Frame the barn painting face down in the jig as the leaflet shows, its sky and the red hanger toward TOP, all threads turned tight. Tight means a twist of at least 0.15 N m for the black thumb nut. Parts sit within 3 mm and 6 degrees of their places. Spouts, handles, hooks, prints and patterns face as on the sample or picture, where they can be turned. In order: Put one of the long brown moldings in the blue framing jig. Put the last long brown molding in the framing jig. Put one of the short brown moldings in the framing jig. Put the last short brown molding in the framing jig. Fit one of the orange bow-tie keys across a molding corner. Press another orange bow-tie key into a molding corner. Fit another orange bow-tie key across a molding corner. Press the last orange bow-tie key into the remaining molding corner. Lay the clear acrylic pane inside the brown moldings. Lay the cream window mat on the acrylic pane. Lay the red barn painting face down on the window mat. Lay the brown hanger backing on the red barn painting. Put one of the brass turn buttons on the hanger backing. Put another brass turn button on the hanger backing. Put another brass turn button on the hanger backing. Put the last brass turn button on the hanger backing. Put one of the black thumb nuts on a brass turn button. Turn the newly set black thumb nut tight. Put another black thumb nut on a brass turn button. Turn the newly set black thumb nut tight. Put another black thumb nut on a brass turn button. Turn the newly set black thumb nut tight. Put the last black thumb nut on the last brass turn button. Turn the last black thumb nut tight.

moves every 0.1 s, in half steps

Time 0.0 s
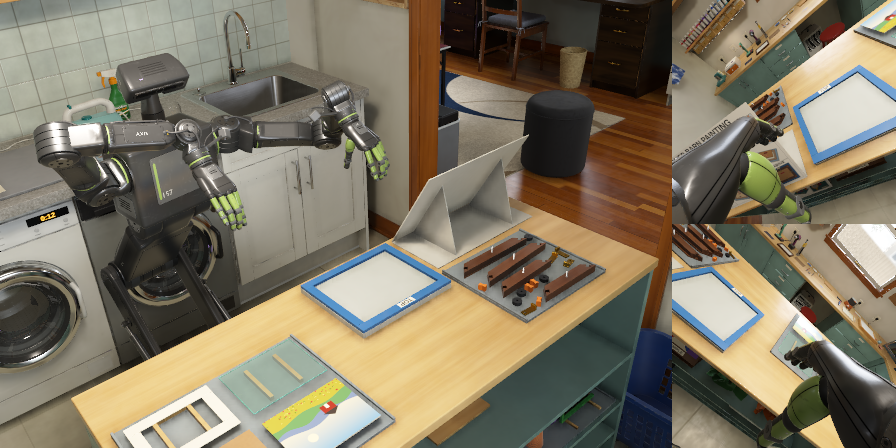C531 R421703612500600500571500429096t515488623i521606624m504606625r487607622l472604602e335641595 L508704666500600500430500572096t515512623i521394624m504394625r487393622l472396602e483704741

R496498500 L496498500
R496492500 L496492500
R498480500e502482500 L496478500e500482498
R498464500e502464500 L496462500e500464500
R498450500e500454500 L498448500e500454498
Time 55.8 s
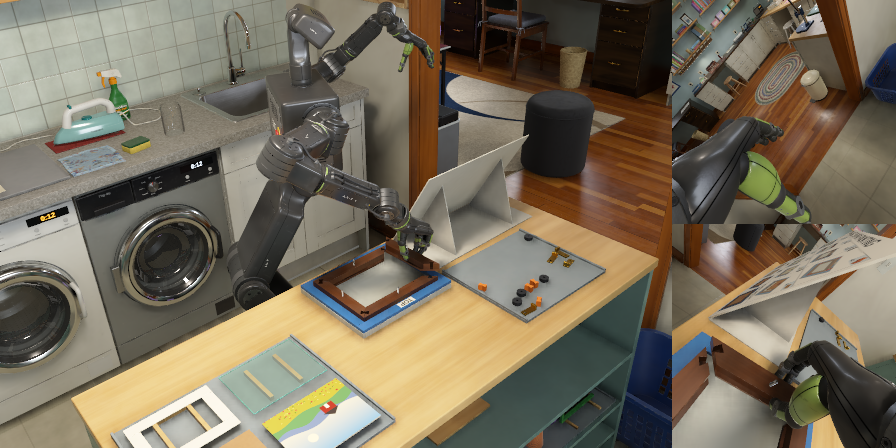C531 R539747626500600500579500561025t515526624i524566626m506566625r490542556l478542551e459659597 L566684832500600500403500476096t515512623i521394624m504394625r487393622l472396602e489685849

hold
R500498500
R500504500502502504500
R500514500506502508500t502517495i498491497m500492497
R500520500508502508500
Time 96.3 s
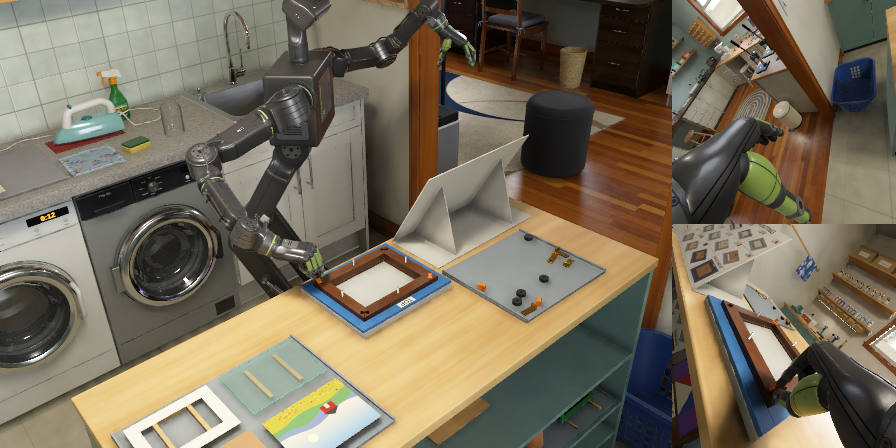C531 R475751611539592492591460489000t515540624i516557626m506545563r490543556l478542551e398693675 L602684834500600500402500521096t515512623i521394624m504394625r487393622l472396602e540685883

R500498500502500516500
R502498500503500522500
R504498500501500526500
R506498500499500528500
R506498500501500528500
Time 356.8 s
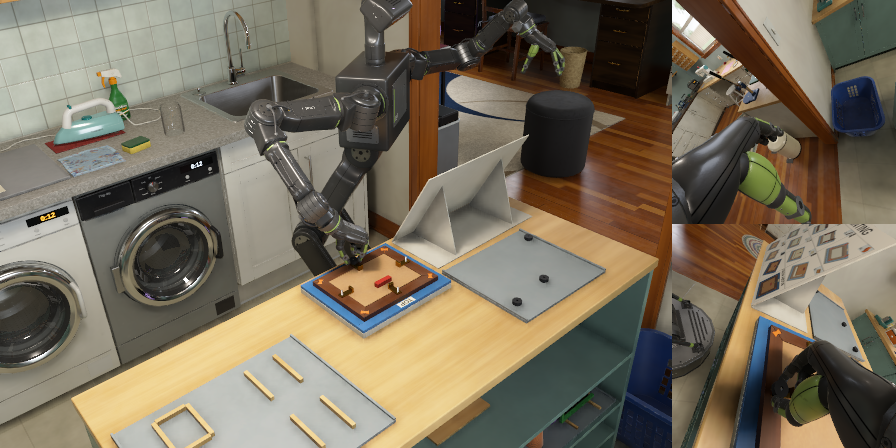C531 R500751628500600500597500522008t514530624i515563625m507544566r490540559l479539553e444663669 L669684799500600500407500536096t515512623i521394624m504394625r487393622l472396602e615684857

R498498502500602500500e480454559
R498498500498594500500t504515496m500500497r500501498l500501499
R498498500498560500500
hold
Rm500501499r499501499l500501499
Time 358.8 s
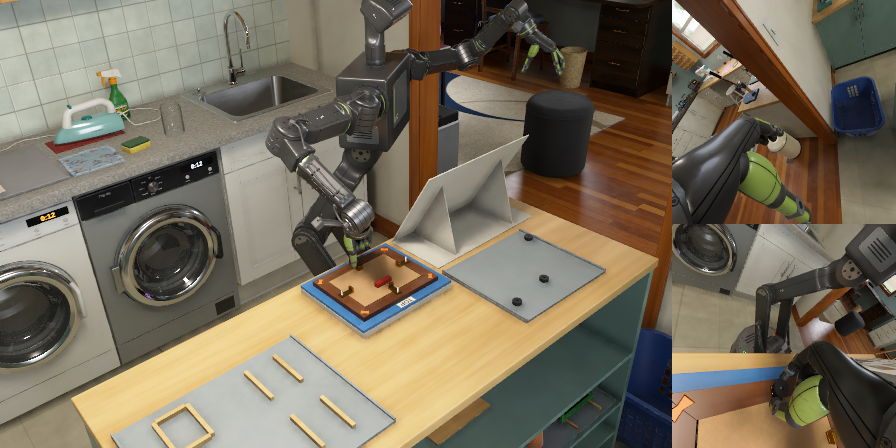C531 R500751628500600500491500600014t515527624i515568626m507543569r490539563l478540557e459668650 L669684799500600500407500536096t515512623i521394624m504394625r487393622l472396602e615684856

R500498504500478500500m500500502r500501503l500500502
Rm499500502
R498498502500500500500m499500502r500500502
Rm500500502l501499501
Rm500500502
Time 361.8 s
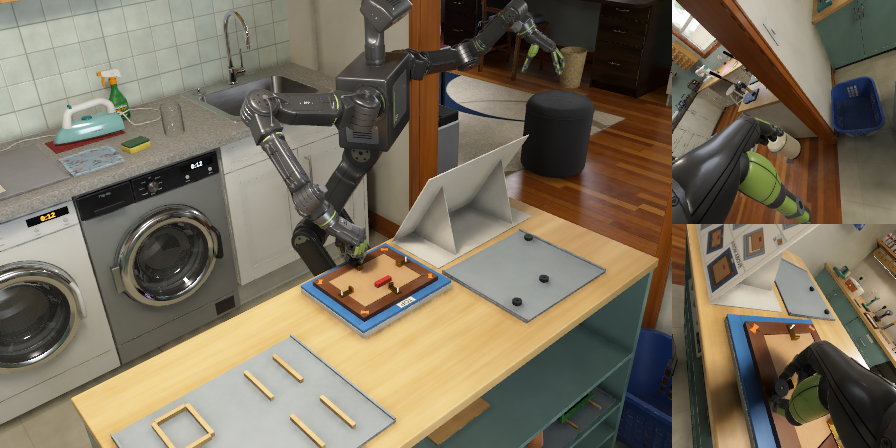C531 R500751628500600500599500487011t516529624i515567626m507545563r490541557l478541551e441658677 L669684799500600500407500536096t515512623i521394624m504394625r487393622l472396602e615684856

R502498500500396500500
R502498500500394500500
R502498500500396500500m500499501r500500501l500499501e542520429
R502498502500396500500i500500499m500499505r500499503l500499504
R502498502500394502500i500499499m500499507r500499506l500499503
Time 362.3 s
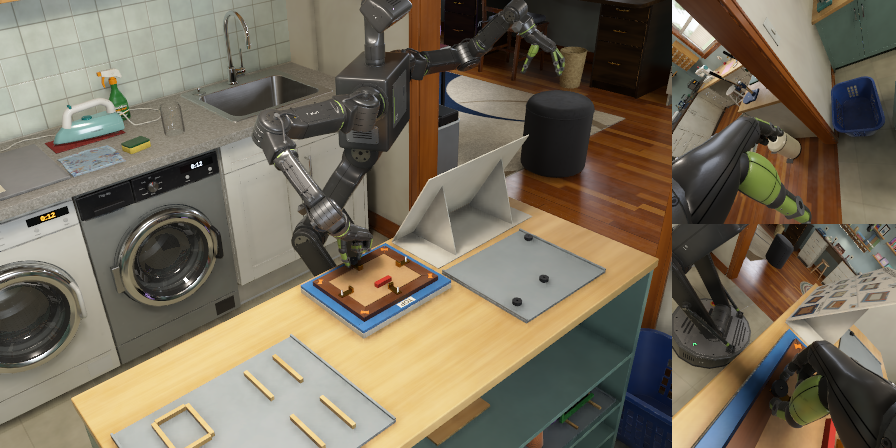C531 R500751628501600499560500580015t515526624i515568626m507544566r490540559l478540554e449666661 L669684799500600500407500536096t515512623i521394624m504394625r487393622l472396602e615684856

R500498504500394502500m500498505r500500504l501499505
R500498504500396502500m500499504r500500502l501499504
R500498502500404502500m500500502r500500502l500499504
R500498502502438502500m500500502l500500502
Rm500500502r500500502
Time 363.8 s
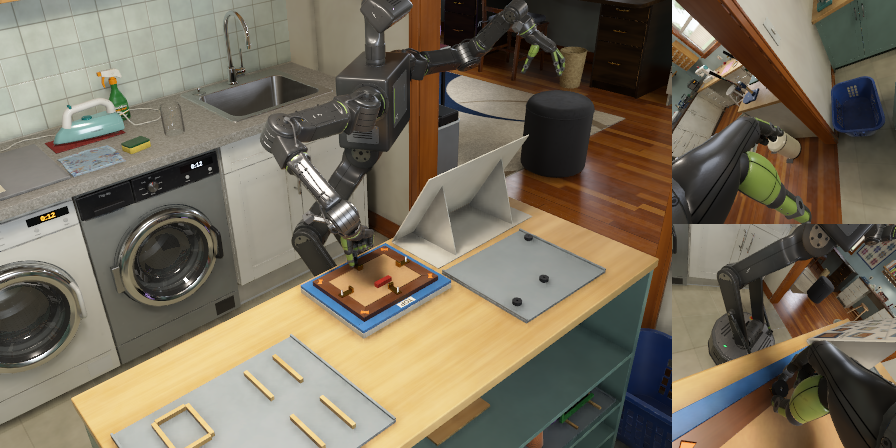C531 R500751628500600500541500591007t514531624i516564625m507543571r491540563l479539557e456667654 L669684799500600500407500536096t515512623i521394624m504394625r487393622l472396602e615684856

R498498500500600500500t503516495m500500497r500500497l501501498
R498498500500600500500i502484495m500500497l500500498
R498498500498600500500m500500497r500500497l500500498
R498498500498600500500m500500497l500500498
R498498500498600498500m500500497r500501497l500501498
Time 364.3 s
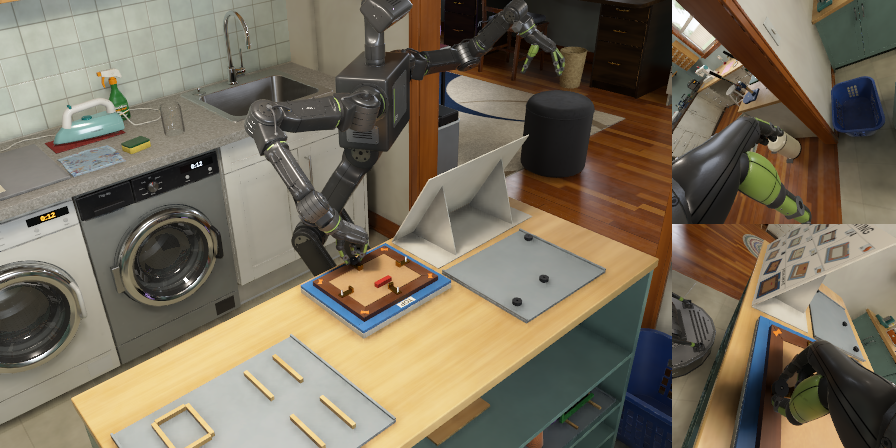C531 R500751628500600500597500523007t514531624i516564625m507543566r491540559l479540553e444663669 L669684799500600500407500536096t515512623i521394624m504394625r487393622l472396602e615684856

R498498500498602498500
R498498500498594500500m500501498r499501498l500501498
R498498500500558500500
R498498500500522500500
Rm500501498r500502499l500501499
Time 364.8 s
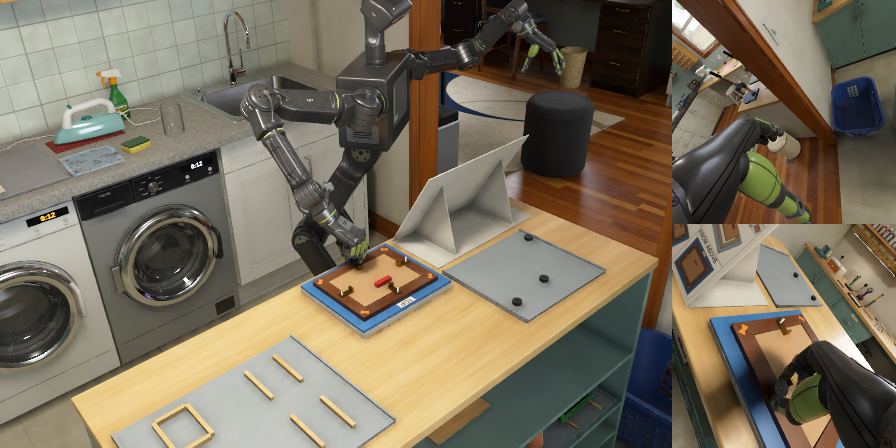C531 R500751628500600500595500468008t515531624i516564625m507544564r490541557l478541551e441655678 L669684799500600500407500536096t515512623i521394624m504394625r487393622l472396602e615684856

hold
Rt502511497i501487496m500500499r500501500
R498498500498492500500t500504499i500496499m500500501r500499500l500499500
R498498500498478500500t499499500i500501500m500499501l500499501
R500500500500446500500t500497500i501503500r500499500e501532478
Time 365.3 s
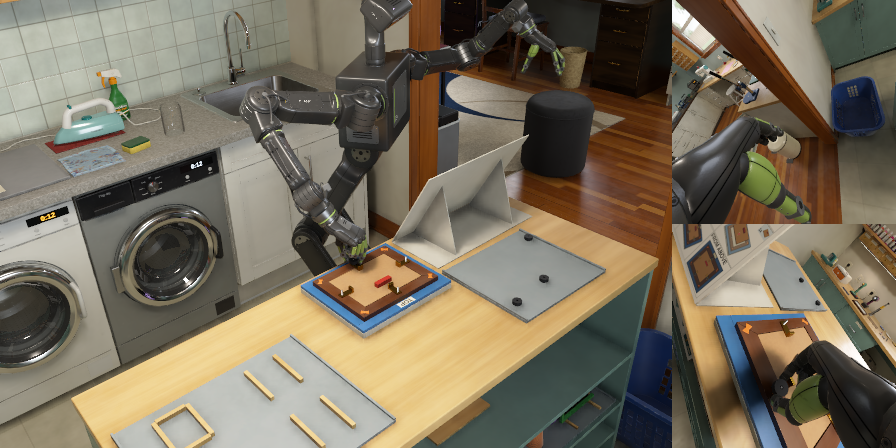C531 R499751628500600499598500479010t515530624i515567626m507544563r490541556l478541551e441657679 L669684799500600500407500536096t515512623i521394624m504394625r487393622l472396602e615684856

R500500500500414502500m500500501
R502498500500396500500
R502498500500394500500i500499500
R502498500502396502500m500500501r500500501e542522429
R502498502502396502500t500499500m500499502r500499502l501500502
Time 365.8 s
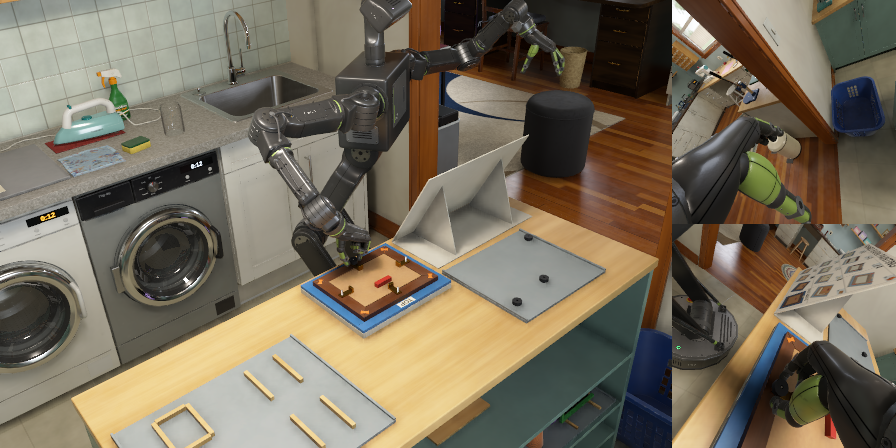C531 R499751628500600500574500567013t515528624i516568626m507544565r490541557l478541552e446667664 L669684799500600500407500536096t515512623i521394624m504394625r487393622l472396602e615684856

R502498502500394502500
R500498502500394500500r500500502
R500498502500396500500m500500504r500500503l500499502
R500498502500404502500t500499500m500500505r500500503l500498503
R500498502500438502500r500500503
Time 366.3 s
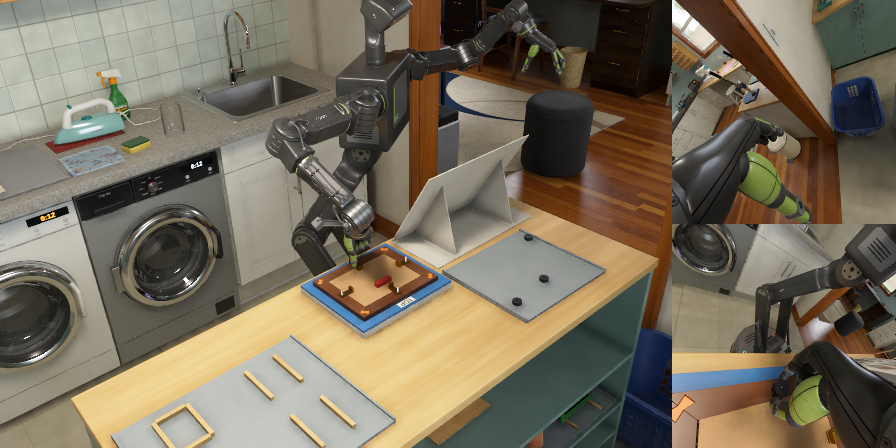C531 R500751627500600500492500600013t515527624i516568626m507543570r490540561l478539555e459669650 L669684799500600500407500536096t515512623i521394624m504394625r487393622l472396602e615684856

Rr500500502l500500502
hold
Rl501500501
Rt500504501i499495500m499500504r500500504l501500503
R500498502500504500500
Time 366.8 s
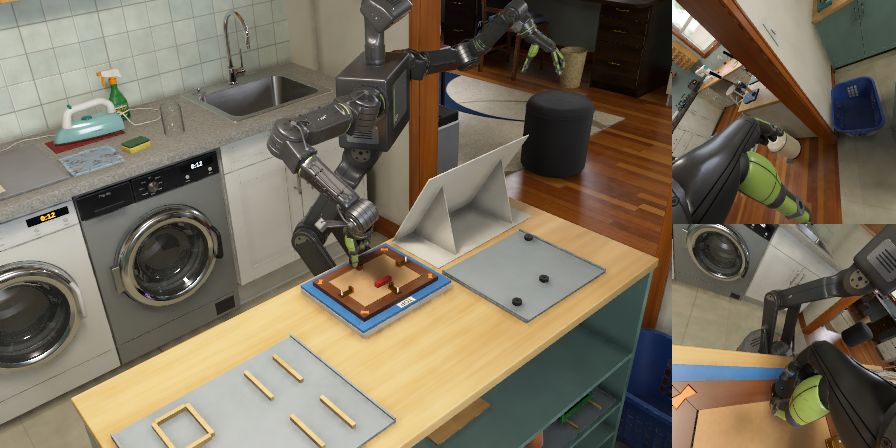C531 R499751628500600500488500599011t515528624i515566626m506543573r490540565l479539559e460669649 L669684799500600500407500536096t515512623i521394624m504394625r487393622l472396602e615684856

R500498502500508500500t500504500i499499500l500500502
R500498502500518500500t500502499i500496499
R500498502500534500500t501508498i502490498m500500499r500500499l500500499
R498498502500562500500t502514496i503484495m500500497r500500497l500500497
R498498502500586500500t502518495i503481494l501500497
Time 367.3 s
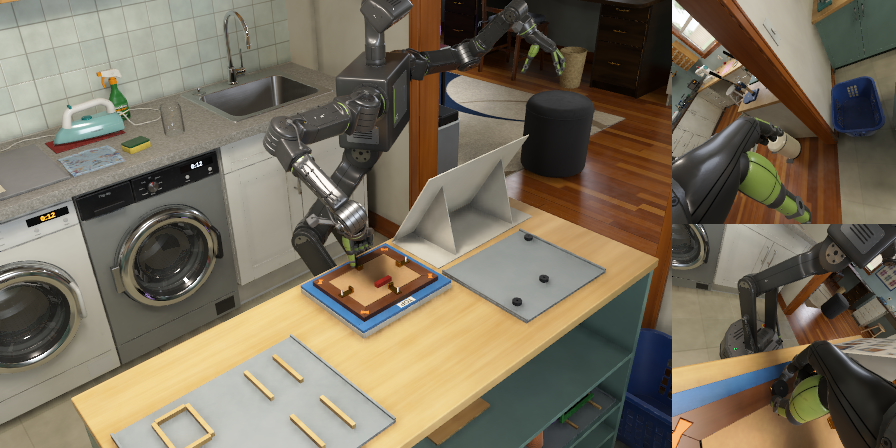C531 R500751628500600500524500597009t515530624i516564626m506543572r490540564l479539558e457668652 L669684799500600500407500536096t515512623i521394624m504394625r487393622l472396602e615684856

R498498500498598498500m500500497r500500497
R498498500498600498500m500500497r500500497l501501498
R498498502500600500500m500500497l500500498
R498498500500600500500m500500497r500500497l500500498
R498498500500600500500m500500497r500500497l500500498
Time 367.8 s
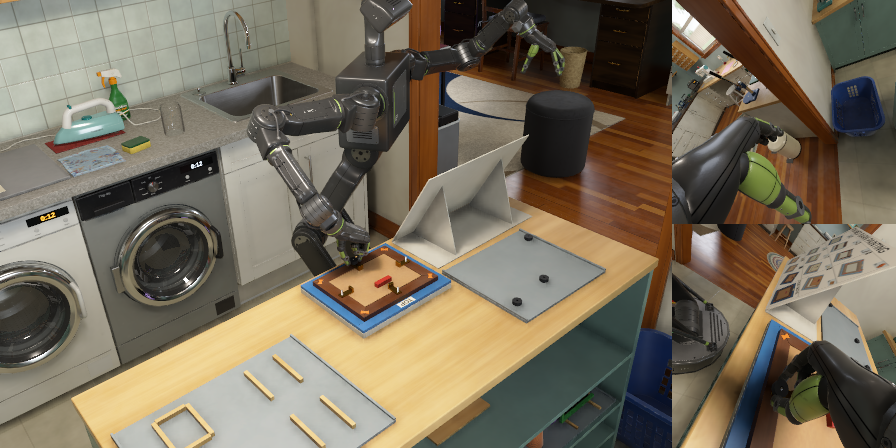C531 R500751628500600500592500540008t515531624i516564626m506544568r491540560l479540555e446665666 L669684799500600500407500536096t515512623i521394624m504394625r487393622l472396602e615684856

R498498500498600500500
R498498500498602500500m500500497r499501497l500501498
R498498500498594498500e493444542
R498498500498560498500m500500497l500501498
hold
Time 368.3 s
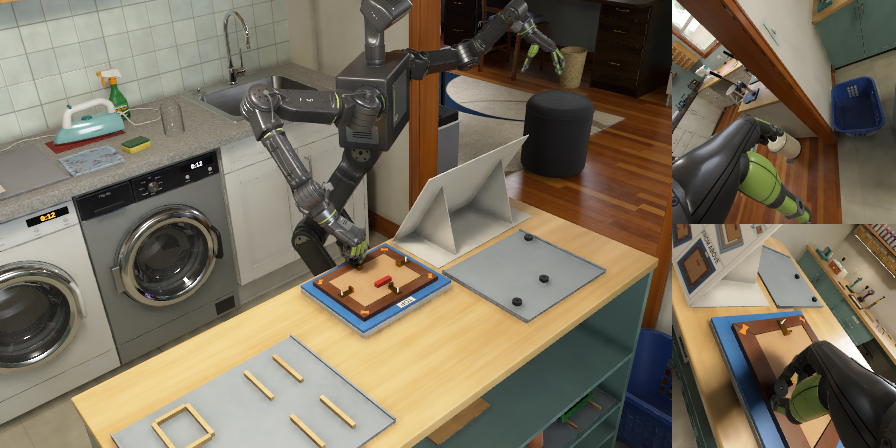C531 R500751628501600500595500469008t515531624i516564626m506544564r490541557l478541552e441655678 L669684799500600500407500536096t515512623i521394624m504394625r487393622l472396602e615684856

Rt502516495m500501498r500502499l500501499
R498498500500500500500t502515495i502483494
Rt501512496i502487496r500501500
R498498500500492500500t500504499i501495499m500500501r500499500
R498498500500478502500t499499500i500501500m500499501l500499500
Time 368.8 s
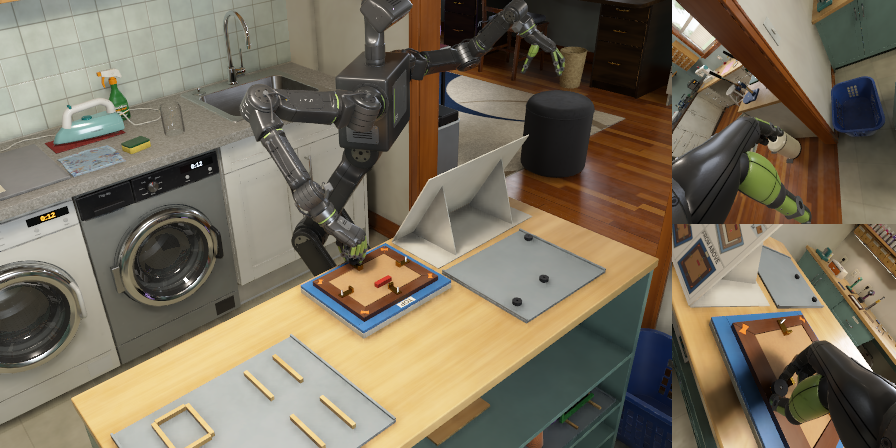C531 R499751628501600500596499472009t517531624i515565626m506544563r490542556l478542551e441655678 L669684799500600500407500536096t515512623i521394624m504394625r487393622l472396602e615684856

R500498500500446502500t499496500i500503500r500499500
R502500502500414500500t499496500i500503500
R500500500500398500500e517548448
R500498500500394500500t499498500i500501500m500500501r500500501l501500501
R502498502500394500500m500500503r500499502
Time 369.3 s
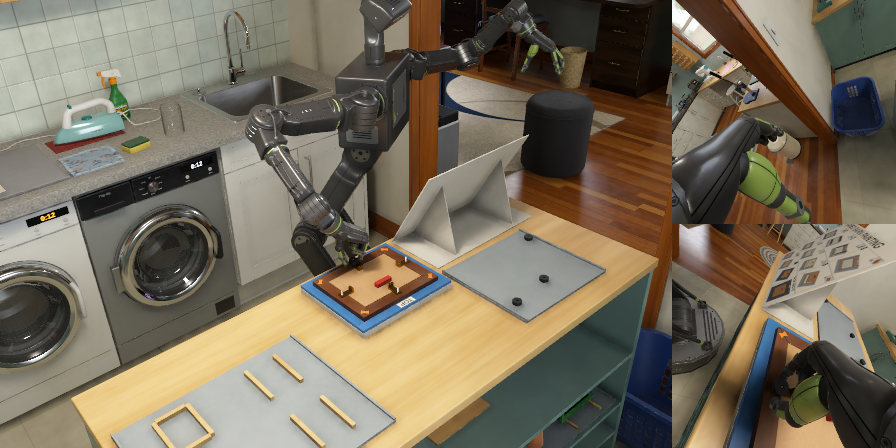C531 R499751628500600499590500543015t516527624i515569626m506544564r490541557l478541551e444666668 L669684799500600500407500536096t515512623i521394624m504394625r487393622l472396602e615684856

R502498502500396500500i500499499m500500504r500500503l501499503
R502498502500396502500m500500506r500500503l500499503
R502498502500396502500i500499500m500500502r500500503
R500498504502396502500m500500502l500500502
R500498504502402502500m500500502r500500502
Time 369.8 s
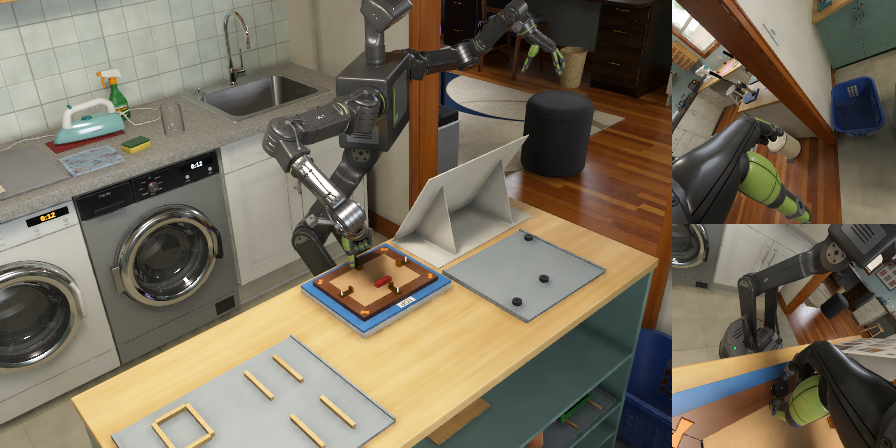C531 R499751628500600500506500600015t515526624i515568626m506543569r490540561l478540555e457669652 L669684799500600500407500536096t515512623i521394624m504394625r487393622l472396602e615684856

R500498502500438502500m500501504r500500502l500500502
R500498502500478500500r500500502
Rm500500502r500500502l500500502
Rm500500502r500500502
Rt500505500i500494500r500500503l501499503
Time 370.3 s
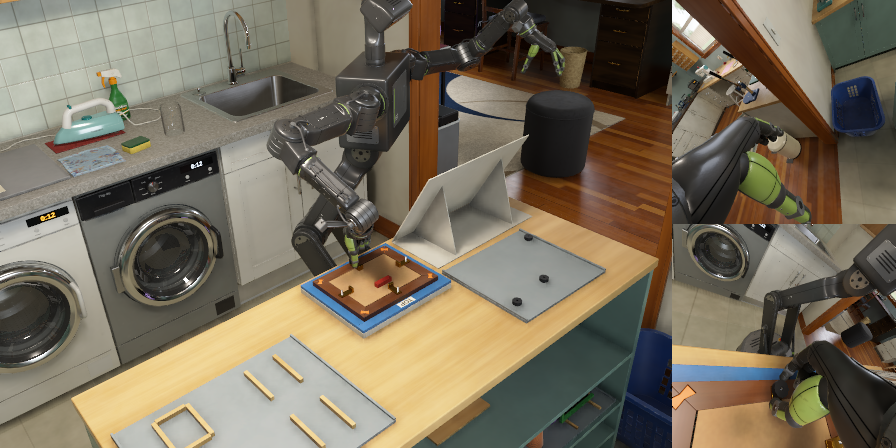C531 R499751628500600500488500599015t515526624i515568626m506544573r490540564l478540558e460669649 L669684799500600500407500536096t515512623i521394624m504394625r487393622l472396602e615684856

R500498502500504500500l501499502
R500498502500508500500i500494500m500500501
R500498500498518500500t500503499i500495498
R498498500498534500500t501509497i502489496m500500498r500500498l500501498
R498498502500562500500t502515495i503483494m500500497r500500497l501500497
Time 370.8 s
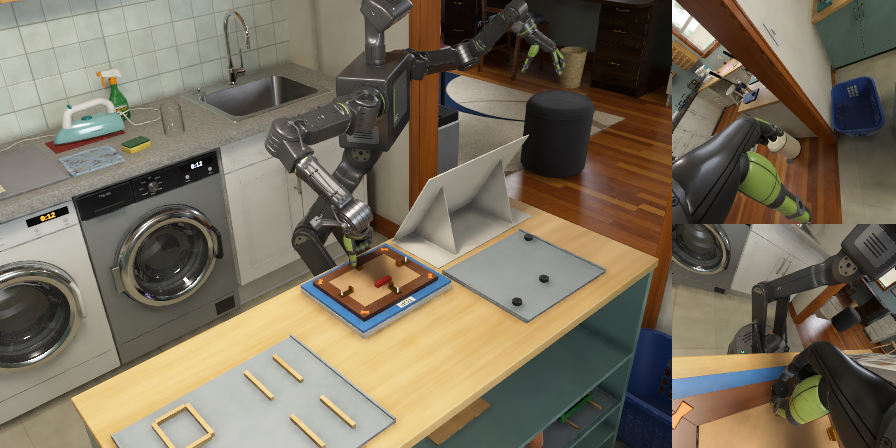C531 R499751628500600500502500600009t514529624i515564625m506544574r490540566l479539559e458669651 L669684799500600500407500536096t515512623i521394624m504394625r487393622l472396602e615684856

R500498500500586500500t503516495i503482494m500500497r500500497l501500497
R498498500500598500500m500500497r500500497l501500497
R498496500500600498500m500500497r500500497
R498498502498600498500m500500497r500500497l500500498
R498498502498600500500m500500497r500500497l500500498
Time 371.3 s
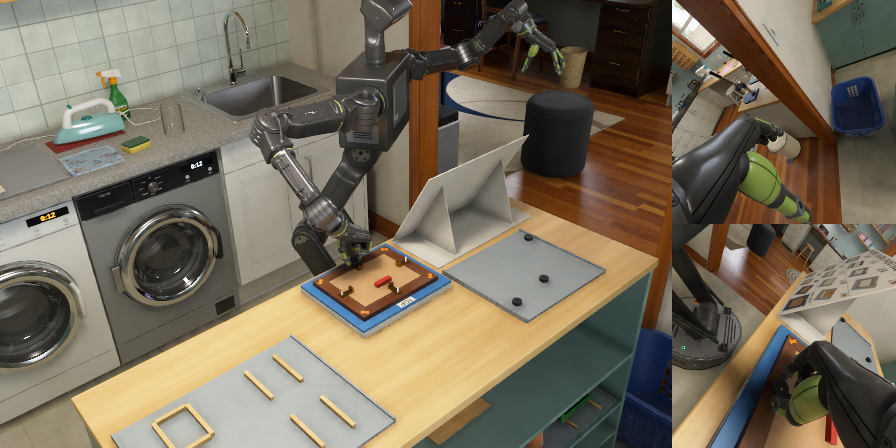C531 R500751628500600500583500556008t514531624i516563625m506544568r490540560l479539555e448667663 L669684799500600500407500536096t515512623i521394624m504394625r487393622l472396602e615684856

R498498500500600500500
R496498500500600500500m500500497r500501497l500501498
R496498500498600500500e478454561
R496498500498594500500m500500497l500501498
R496496500498560500500r499501499l500501499
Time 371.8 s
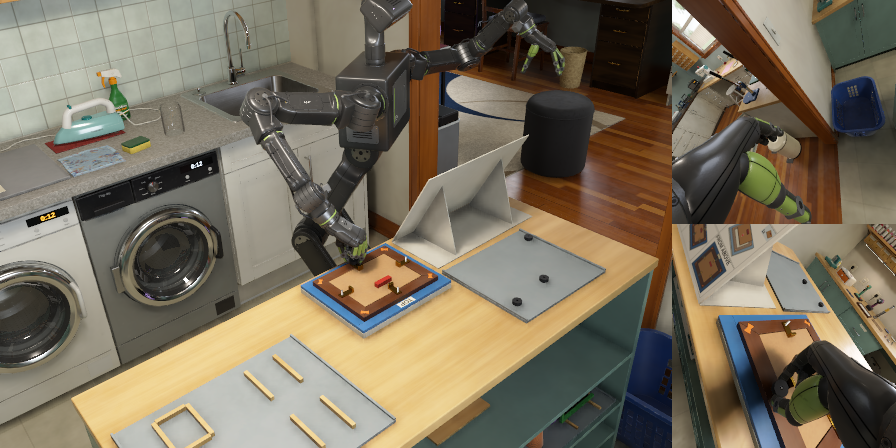C531 R500751628500600500596500472008t515531624i516564625m507544564r491541557l479541552e441657678 L669684799500600500407500536096t515512623i521394624m504394625r487393622l472396602e615684856

hold
R498498500498504500500m500501499r499501499l500501499
hold
hold
R498498500500490500500t501511497i501487496r500501500
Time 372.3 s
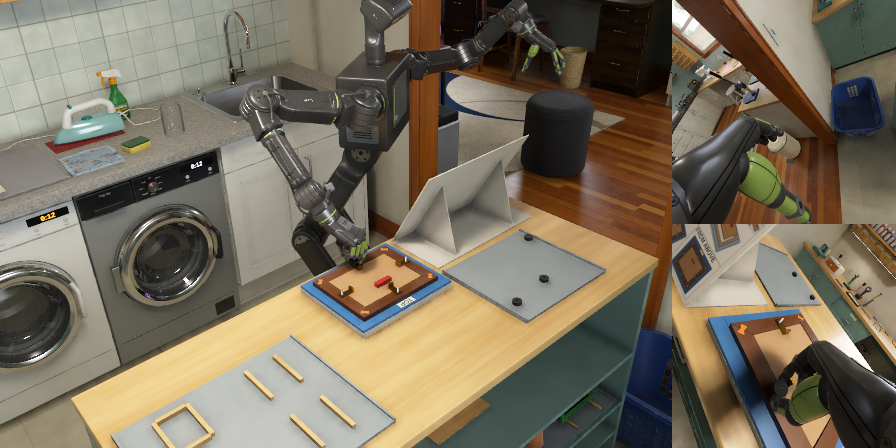C531 R500751628500600500595500468009t515531624i516564625m507545563r490542556l478542551e441655679 L669684799500600500407500536096t515512623i521394624m504394625r487393622l472396602e615684856

R498498500500476500500t500504499i500495499
R498498500500444502500t500499500i500501500r500499500e500534482
R498498500500412502500t500497500i501502500r500499500
R500498500500396500500e522544439
R500498502500394500500
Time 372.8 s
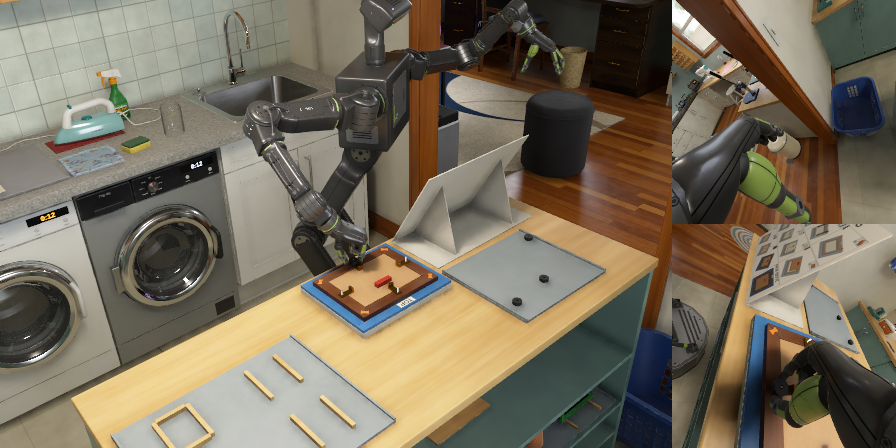C531 R499751628500600500594500533013t516528624i516567626m507545563r490541556l478542551e442665672 L669684799500600500407500536096t515512623i521394624m504394625r487393622l472396602e615684856

R502498502500394500500
R502498502500394500500
R502498502500394502500
R500498502500396502500
R500498502500396502500
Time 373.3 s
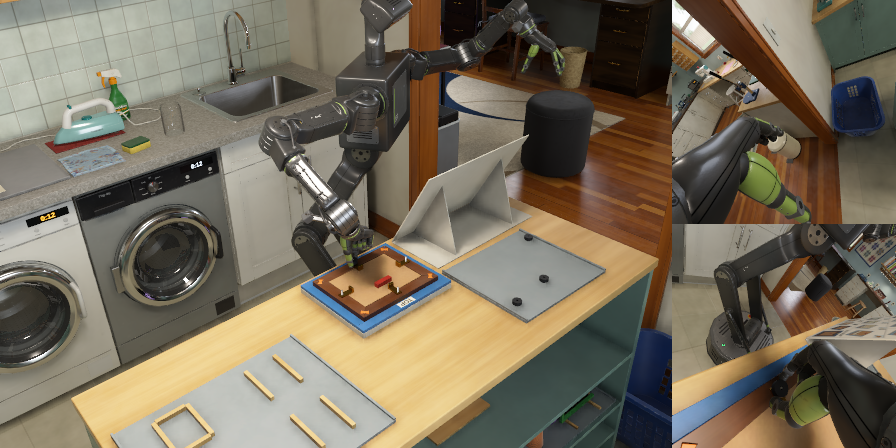C531 R499751628501600499525500597013t516527624i516567626m507545563r490541556l478542551e454669655 L669684799500600500407500536096t515512623i521394624m504394625r487393622l472396602e615684856

R500498502500402502500
R500498502500438500500
hold
hold
hold
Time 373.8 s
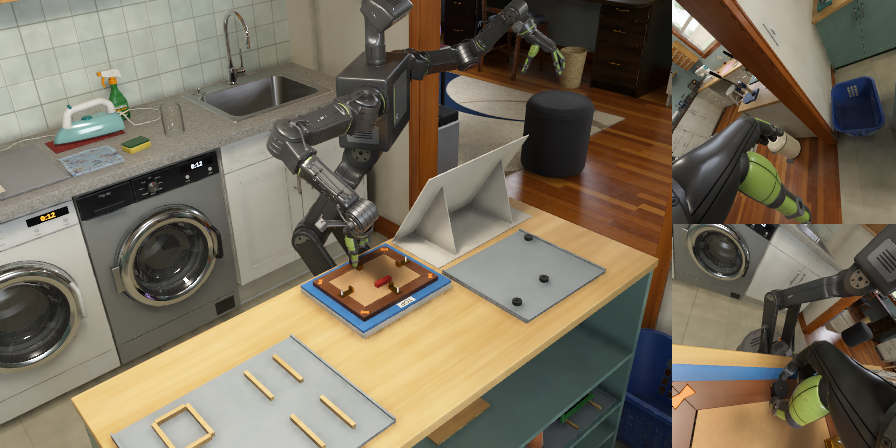C531 R500751628501600500488500599013t516527624i516567626m507545563r490541556l478542551e460669649 L669684799500600500407500536096t515512623i521394624m504394625r487393622l472396602e615684856

R498498502500504500500t500503501i499500500m500498511r500499510l501497509
R500498502500508500500
R500498502500518500500t500504501
R500498502500534500500t500503499i500496499
R498498502500562500500t500509497i501490497m500501499r500500498l500501499
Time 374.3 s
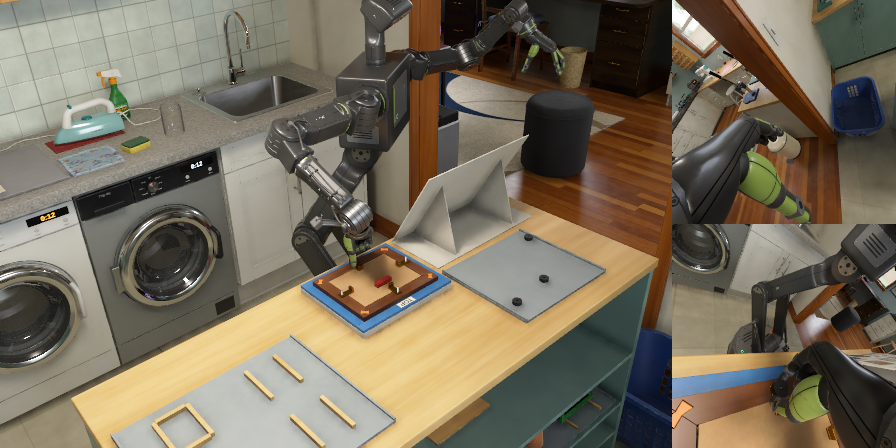C531 R500751628500600500508500600010t515530625i515566625m507543574r490540566l479539560e458669651 L669684799500600500407500536096t515512623i521394624m504394625r487393622l472396602e615684856

R498498502500586500500i501490497m500500497r500500497l501500497
R496498502500598500500t501509498i501491498m500500497r500500497l501500497
R498496502500600500500t503510497i501490497m500500497r500500497l501500497
R498496502500600498500t503512497i501488497m500500497r500500497
R498498502498600498500t504513496i502486496m500500497r500500497l500500498
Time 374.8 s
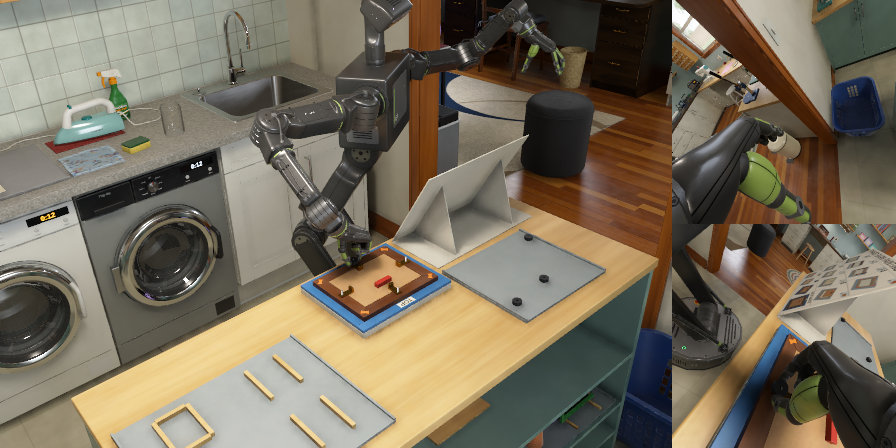C531 R499751628500600500583500556008t514531624i515565625m507543569r490540561l479539555e448667663 L669684799500600500407500536096t515512623i521394624m504394625r487393622l472396602e615684856

R498498502498600500500t503515495i502485495m500500497r500500497l500500498
R498498502500602500500t503515495m500500497l500501498
R498498502500600500500m500500497r500501497l500501498
R498496502498594500500m500500497l500501498
R500496500498560500500
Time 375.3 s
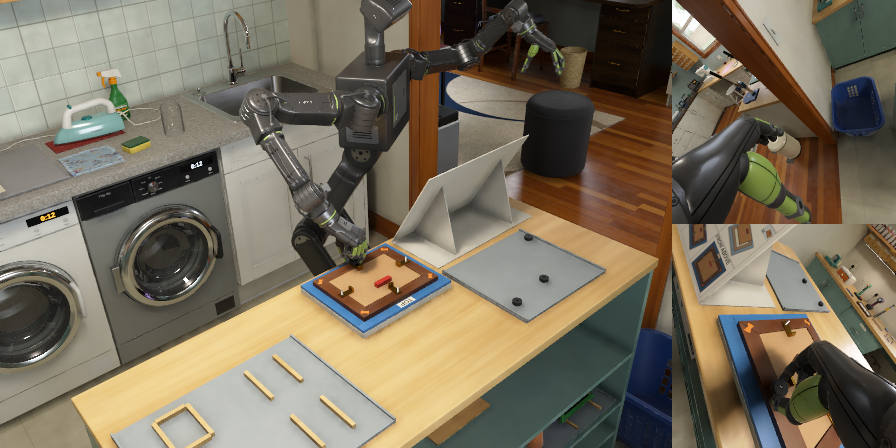C531 R499751628500600500596500472007t515532624i515565625m507544564r490541557l479540552e440658678 L669684799500600500407500536096t515512623i521394624m504394625r487393622l472396602e615684856

Rt503514496m500501498r500501499l500501499
hold
hold
Rm500501500r499501499l500501499
hold
hold
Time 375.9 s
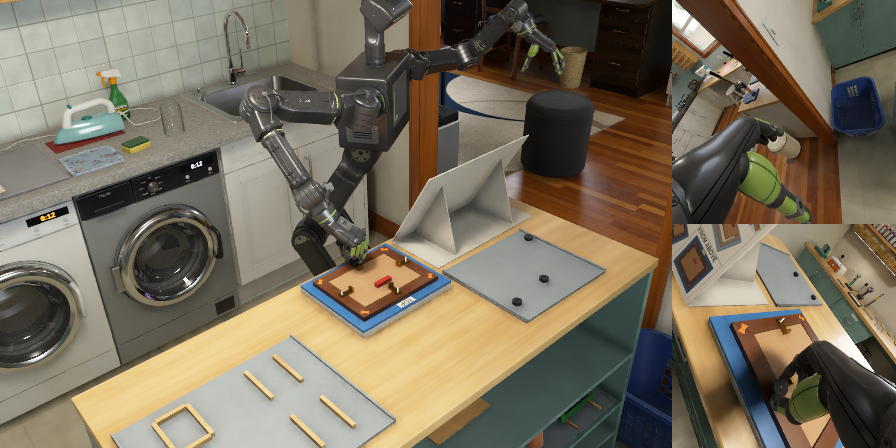C531 R500751628500600500595500468008t516532624i515564625m507545563r490542556l478542551e441656679 L669684799500600500407500536096t515512623i521394624m504394625r487393622l472396602e615684856

R498498502500492500500t501507498i501492498e500502498
R500498502500480500500t500501500i500499500r501500500l500499501e498514496
R500498502500446500500t500498500i500502500e498536484
R500498502500414500500
R502498500500398500500m500499500
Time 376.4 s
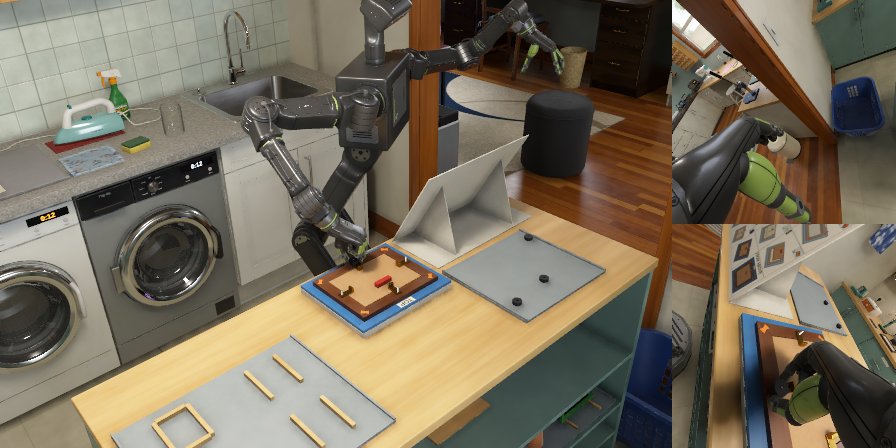C531 R499751628500600500600500505012t516529624i515568625m507545563r491542556l478541551e441663676 L669684799500600500407500536096t515512623i521394624m504394625r487393622l472396602e615684857

R502498500500396500500e532534433
R502498500502394500500
R500498502502394502500
R500498502500396502500
R500498504500396502500
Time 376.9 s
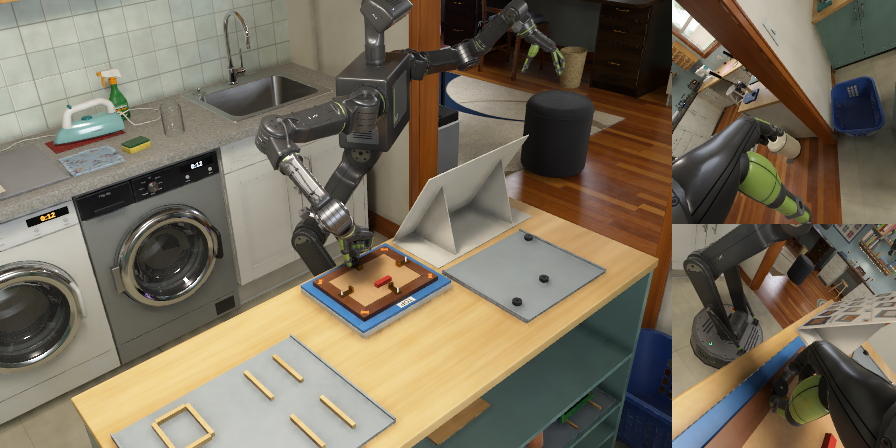C531 R499751628500600499543500590012t516529624i515567625m507544563r491542556l478541551e451669658 L669684799500600500407500536096t515512623i521394624m504394625r487393622l472396602e615684856

R500498504500396500500
R500498502500402500500i500498500
R500498502500438502500
R500498502500478502500
Ri500498500
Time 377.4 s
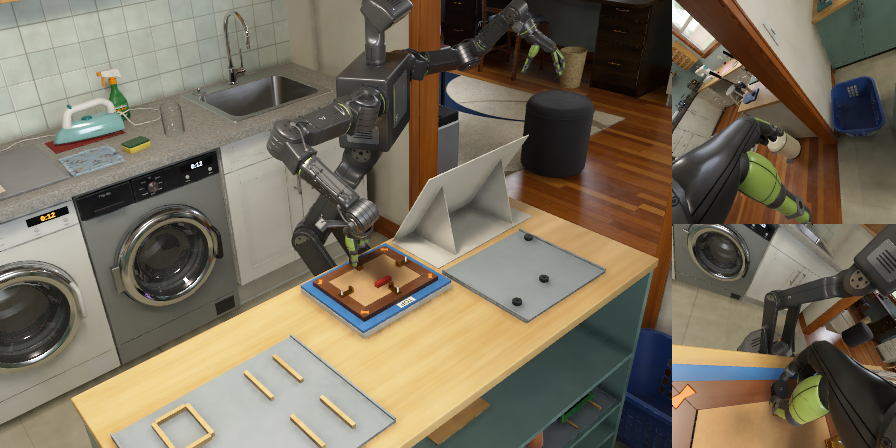C531 R500751628500600500488500599012t516529624i515567625m507544563r491542556l478541551e460670649 L669684799500600500407500536096t515512623i521394624m504394625r487393622l472396602e615684856

Ri500497500
Rt499502500i501498500m499499511r499498510l501498508
R500498502500504500500t500508498i502492498m499499510r499498508l501498507
R500498502500508500500t501512497i502489497m500500504r500500503l501500502
R500498502500518500500t500507498i500494498m500500497r500500497
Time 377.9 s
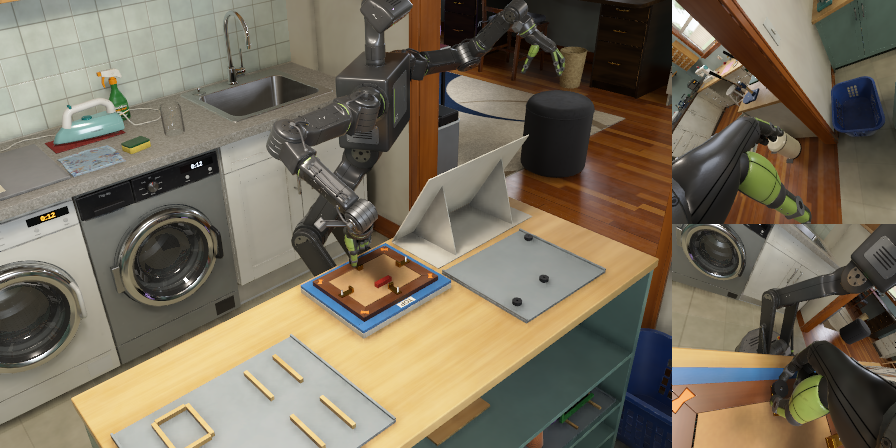C531 R500751628500600500492500600009t516530624i516565625m506543570r490541562l479540556e460670650 L669684799500600500407500536096t515512623i521394624m504394625r487393622l472396602e615684856

R500498502500534500500i500494499r500500497
R498498502500562500500m500500497r500500497l500501498
R498498502500586498500m500500497l500501498
R498498502498598498500
R500498502498600500500t503507499m500501498r500501498l500501498
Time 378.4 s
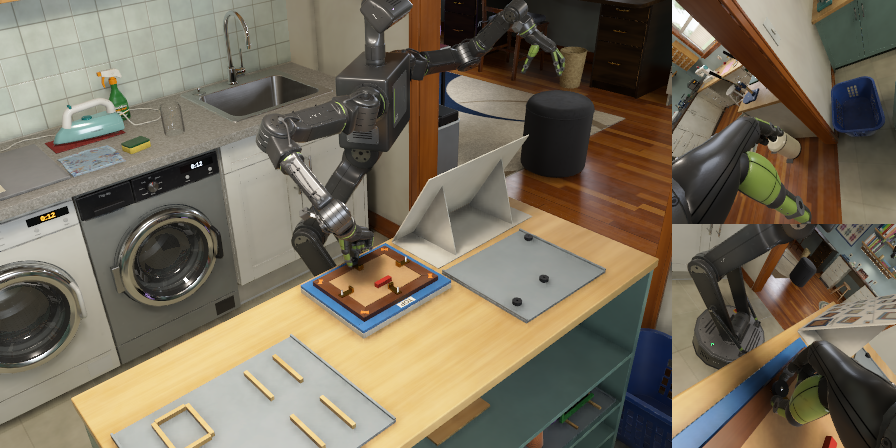C531 R499751628500600500558500582009t515530624i515566625m506543566r490541559l478541553e452668657 L669684799500600500407500536096t515512623i521394624m504394625r487393622l472396602e615684856

R498498502500600500500t503508499i501492498m500501498
R498498500500598498500t503507499i501493498r500501498
R498498500500598500500t502508498m500501499r500501499l500500499
R500500500500600500500t501509497i501490497m500501499
R498500500498600500500t501510497i501489497r499501499
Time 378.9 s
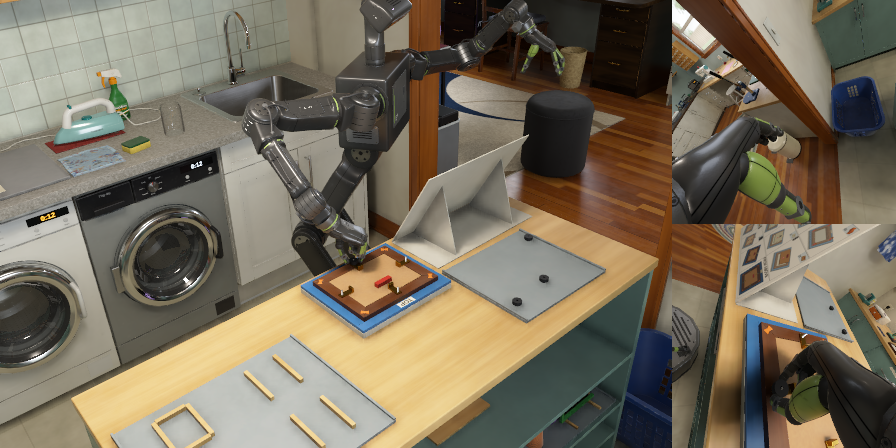C531 R500751628500600501600500503009t516531624i515565625m506545563r490542557l478542551e441664674 L669684799500600500407500536096t515512623i521394624m504394625r487393622l472396602e615684856

R498498500498594500500t501512496i501487496
R498498500498560500500t502513496i502486496
Rt502515495i502484495
hold
Ri503483495
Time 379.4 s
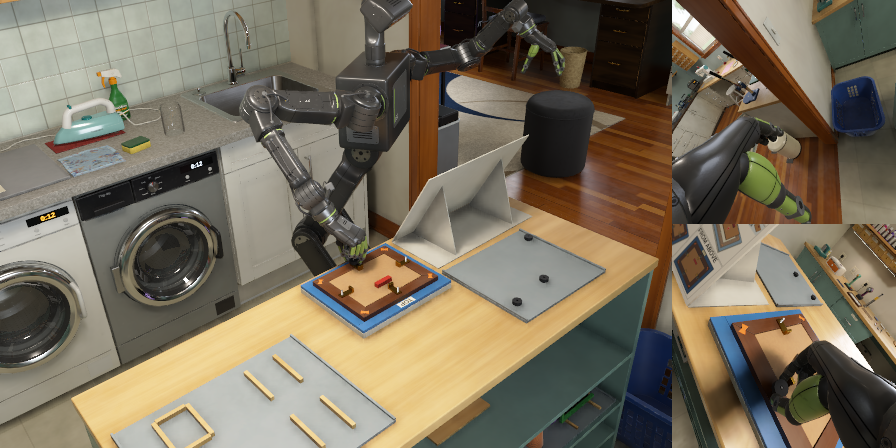C531 R500751628500600500595500468008t516532624i515565625m506545563r489543556l478542551e440656680 L669684799500600500407500536096t515512623i521394624m504394625r487393622l472396602e615684856

hold
Rt501511497i502487497
R500498498500492500500t500504499i500496499
R500498500500478500500t500499500i500501500e498514494
R500500500500446500500t500498500i500502500
R500500500500414500500e507550462
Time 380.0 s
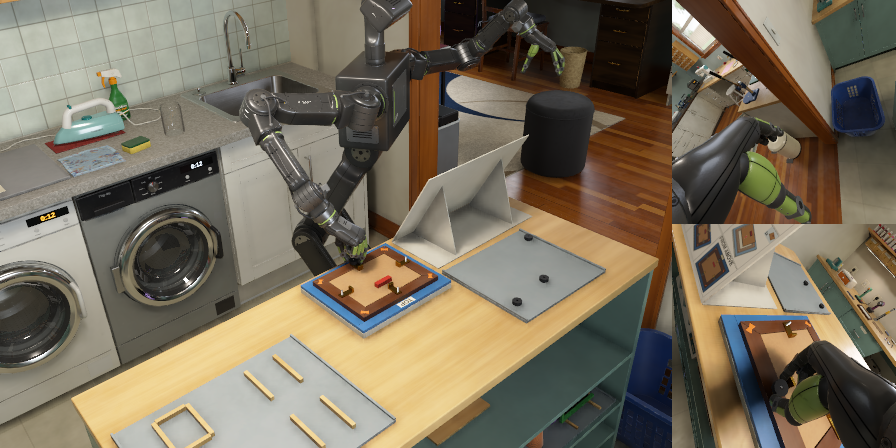C531 R499751628500600500598500479011t517530624i515568626m506545563r489543556l478542551e440660678 L669684799500600500407500536096t515512623i521394624m504394625r487393622l472396602e615684857

R502498500500398500500
R502498500500394500500
R502498500500394502500t499499500i500499500m500499503r500499502l500500501
R502498500502394502500m500499504r500498502
R502498502502396502500r500500502l500500501
